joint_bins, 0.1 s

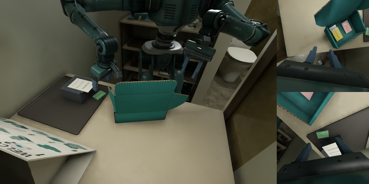R joints 91 76 -107 108 80 -92 -16, 355 -433 112, -20 -23 -95, 76 -65 0, 80. L joints 73 13 -71 99 66 -88 35, 449 -65 201, 21 -29 -93, -72 -69 6, 40. Torso joints 438. Base. Camera 895 -370 529, -73 15 -67, 17 98 4

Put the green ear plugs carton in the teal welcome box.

122 129 126 126 124 135 127 193 128 128 128 128 128 128 128 92 128 128 128 128
